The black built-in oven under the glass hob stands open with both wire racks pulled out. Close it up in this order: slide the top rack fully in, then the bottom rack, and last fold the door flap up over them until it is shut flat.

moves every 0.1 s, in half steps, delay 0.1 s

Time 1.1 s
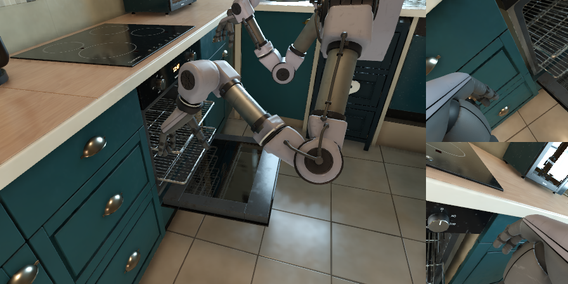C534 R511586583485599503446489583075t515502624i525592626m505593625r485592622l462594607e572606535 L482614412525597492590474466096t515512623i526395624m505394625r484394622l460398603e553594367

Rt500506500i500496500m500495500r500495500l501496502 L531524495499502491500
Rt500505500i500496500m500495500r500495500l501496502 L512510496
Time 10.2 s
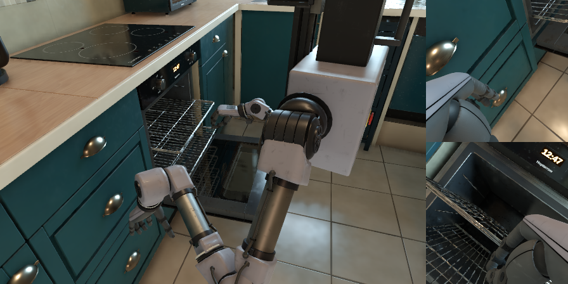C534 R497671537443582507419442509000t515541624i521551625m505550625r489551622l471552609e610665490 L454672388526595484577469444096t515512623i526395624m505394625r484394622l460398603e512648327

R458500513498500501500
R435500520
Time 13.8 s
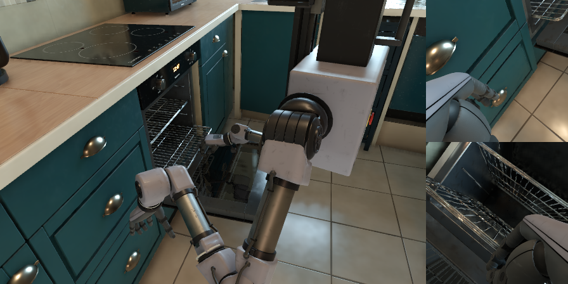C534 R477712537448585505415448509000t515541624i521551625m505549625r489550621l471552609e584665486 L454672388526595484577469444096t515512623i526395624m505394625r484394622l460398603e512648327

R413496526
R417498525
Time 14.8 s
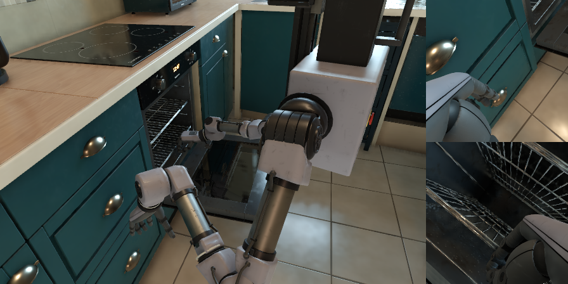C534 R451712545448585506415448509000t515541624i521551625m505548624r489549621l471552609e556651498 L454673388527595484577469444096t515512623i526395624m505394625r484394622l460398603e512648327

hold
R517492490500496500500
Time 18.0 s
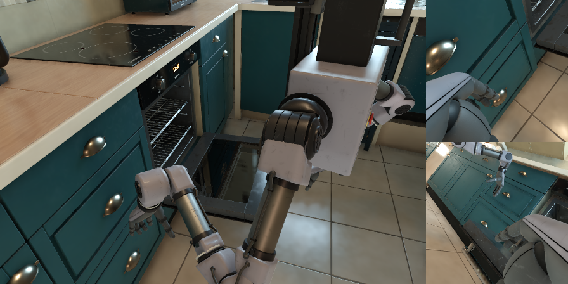C534 R589724479448583480423444470096t515487623i526606624m505606626r484606622l460602603e669628487 L454672388526595484577469444096t515512623i526395624m505394625r484394622l460398603e512648327

R497610502501508492500
R497612502503508493500
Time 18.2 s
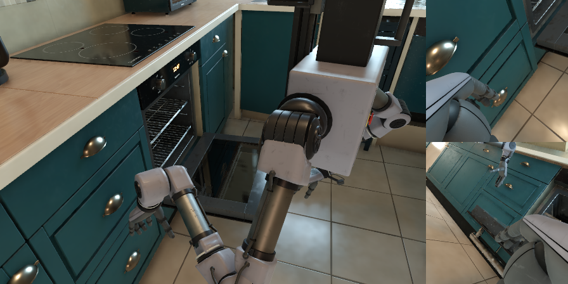C534 R589736479449584481421446472096t515487623i526606624m505606626r484606622l460602603e663637480 L454672388526595484577469444096t515512623i526395624m505394625r484394622l460398603e512648327

R496612501504508492500
R493610500503510490500
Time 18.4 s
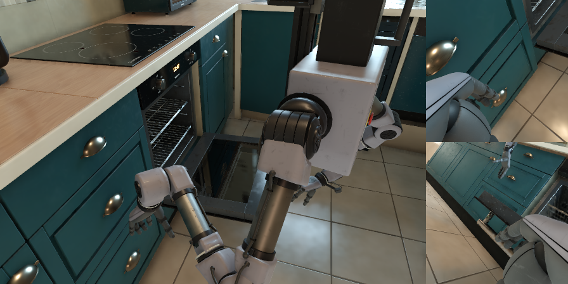C534 R589748479450585484419448474096t515487623i526606624m505606626r484606622l460602603e656646477 L454672388526595484577469444096t515512623i526395624m505394625r484394622l460398603e512648327

R487606502501510492500
R473592507503508493500
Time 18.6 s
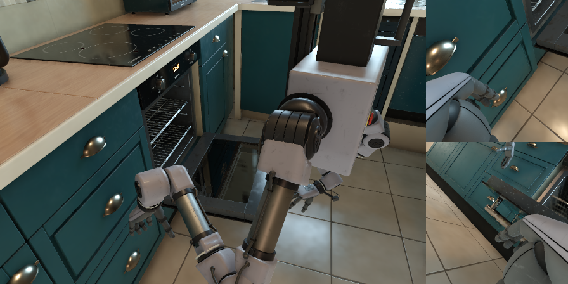C534 R587759479452586486417450477096t515487623i526606624m505606626r484606622l460602603e645654476 L454672388526595484577469444096t515512623i526395624m505394625r484394622l460398603e512648327

R456574514503506493500
R442548519501504494500
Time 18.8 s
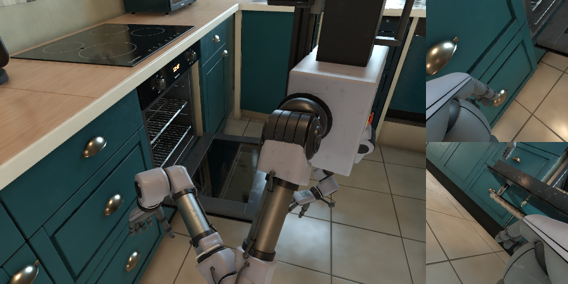C534 R584766480452587488416451478096t515487623i526606624m505606626r484606622l460602603e640657477 L454672388526595484577469444096t515512623i526395624m505394625r484394622l460398603e512648327

R436520521
R436504521
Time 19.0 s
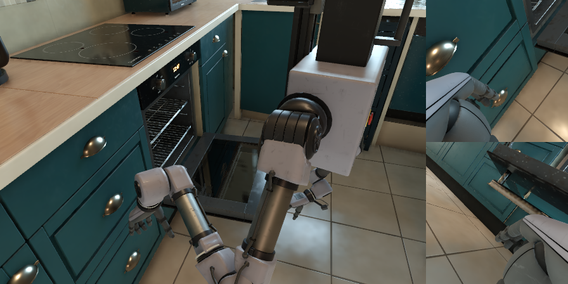C534 R576770482453588488415452479096t515487623i526606624m505606626r484606622l460602603e629662480 L453672388526595484577469444096t515512623i526395624m505394625r484394622l460398603e512648327

R436496521
R442494519
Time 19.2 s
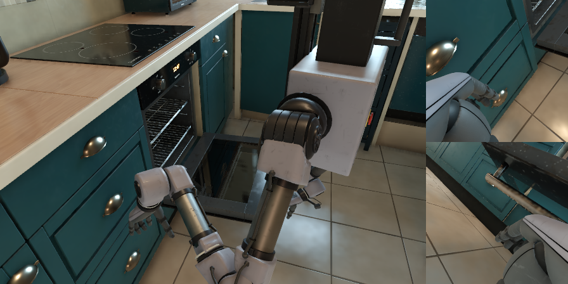C534 R569769485454588488415452479096t515487623i526606624m505606626r484606622l460602603e627662480 L454672388526595484577469444096t515512623i526395624m505394625r484394622l460398603e512648327

R450494516
R469496508
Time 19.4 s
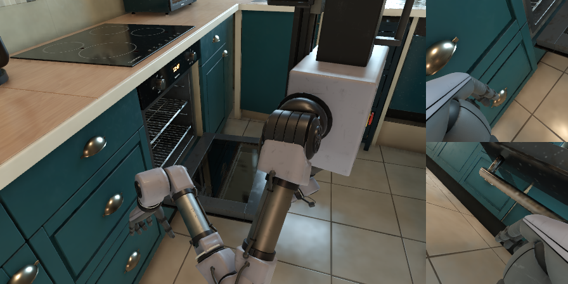C534 R565769486454588488415452479096t515487623i526606624m505606626r484606622l460602603e626663480 L454672388526595484577469444096t515512623i526395624m505394625r484394622l460398603e512648327

R490498503
hold
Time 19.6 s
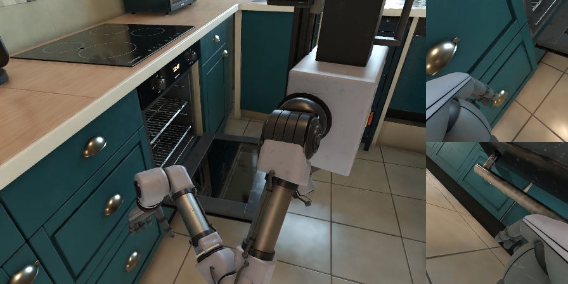C534 R562769487454588488415452479096t515487623i526606624m505606626r484606622l460602603e625663480 L453672388526595484577469444096t515512623i526395624m505394625r484394622l460398603e512648327

hold
hold
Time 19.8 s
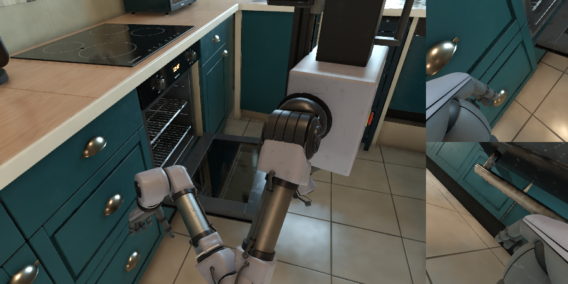C534 R562769487454588488415452479096t515487623i526606624m505606626r484606622l460602603e625663480 L454672388527595484577469444096t515512623i526395624m505394625r484394622l460398603e512648327

hold
R498480501
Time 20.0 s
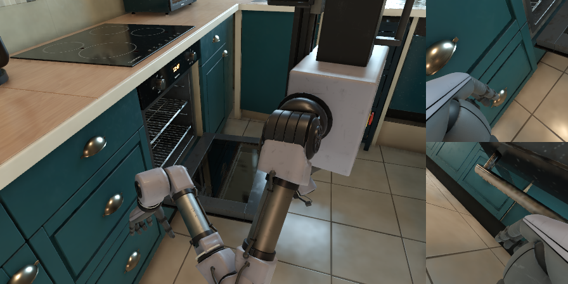C534 R562769487454588488415452479096t515487623i526606624m505606626r484606622l460602603e625663480 L454672388526595484577469444096t515512623i526395624m505394625r484394622l460398603e512648327

R500460500500500503500
R506442498499500506500
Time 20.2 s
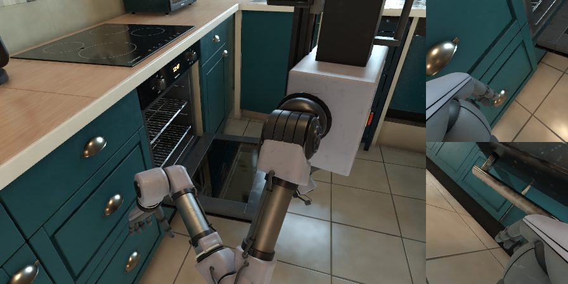C534 R562765487454588488415452479096t515487623i526606624m505606626r484606622l460602603e630662478 L453672388526595484577469444096t515512623i526395624m505394625r484394622l460398603e512648327

R503430498497502510500
R487408507498502514500m500503499
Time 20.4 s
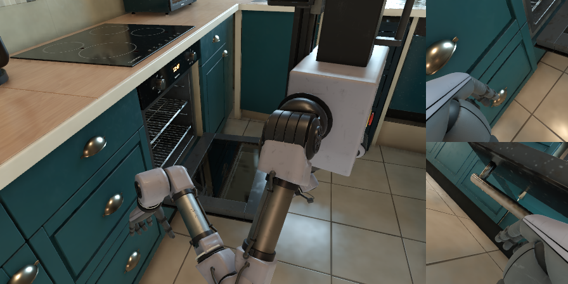C534 R564761486453587488415451479096t515487623i526606624m505603627r484604623l460602603e633660477 L454673388527595484577469444096t515512623i526395624m505394625r484394622l460398603e512648327

R478398511497500517500m500505498r500503498
R472390515497500520500m500506498r500504498
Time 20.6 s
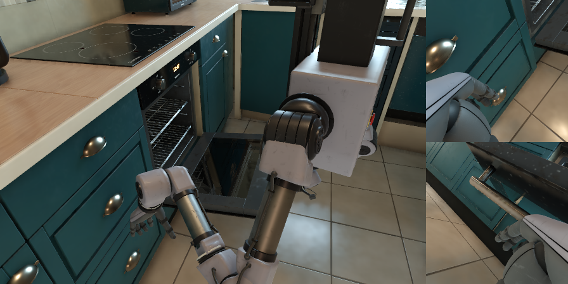C534 R564749486448584487418446480096t515487623i526606624m505602627r484603623l460602603e644655476 L455672387527595484577469444096t515512623i526395624m505394625r484394622l460398603e512648326

R468390518497500517500m500507497
R462390520496500518500m500508497r500505498
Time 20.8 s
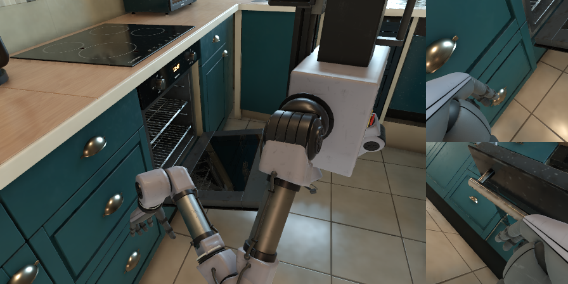C534 R562739486443581486421442481096t515487623i526606624m505602626r484604622l460602603e650651477 L455672388527595484577469444096t515512623i526395624m505394625r484394622l460398603e512648326

R458390520496500518500m500509497
R452392522495500516500m500510497r500504498
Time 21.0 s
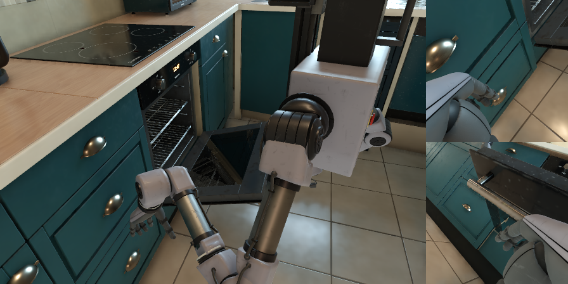C534 R559728487439578485425437481096t515487623i526606624m505602626r484607621l460602603e654647480 L454672388527595484577469444096t515512623i526395624m505394625r484394622l460398603e512648326

R452394522495500516500m500511497
R449396522495500516500
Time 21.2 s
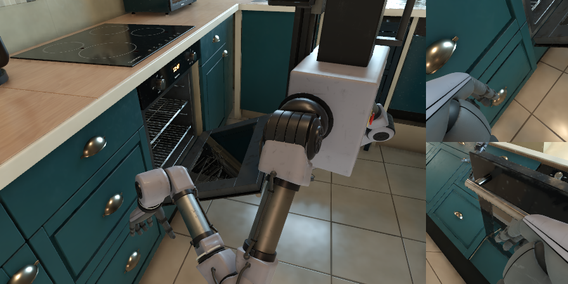C534 R554718489435574484428433482096t515487623i526606624m505603626r484608620l460602603e657644484 L454672388527595484577469444096t515512623i526395624m505394625r484394622l460398603e512648327

R446400521495500516500m500511496r500501500
R443402524495500516500r500500501
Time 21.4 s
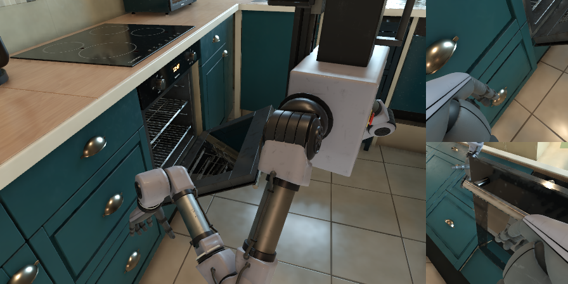C534 R550708490431570483432429483096t515487623i526606624m505604626r484609620l460602603e658641488 L454672388527595484577469444096t515512623i526395624m505394625r484394622l460398603e512648327

R440404526495500514500m500511496r500498501
R437406526495500514500r500497501
